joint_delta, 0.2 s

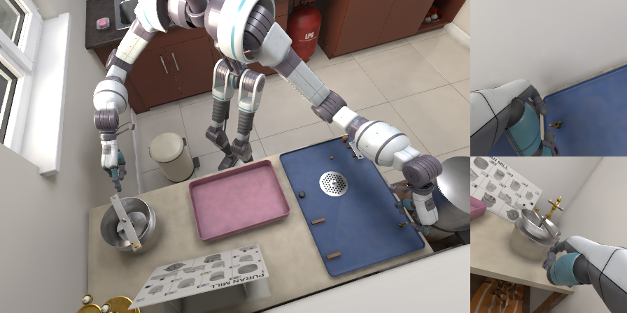R joints 40 44 -39 117 33 -52 20, 656 -118 102, 22 14 -97, 83 50 26, 0, tips 45 96 117, 40 136 150, 8 50 80. L joints -2 35 70 83 30 -76 3, 183 975 61, -5 -9 -100, -44 -89 10, 21, tips 24 -29 133, 25 -85 136, 9 -55 93. Torso joints 514. Base. Camera 752 675 1113, -37 -35 -86, -56 83 -9

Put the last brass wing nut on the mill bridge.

Rt500500500i500499500m500500500 L504485504507491549493499t500503500i500502499m500500500 B500500500
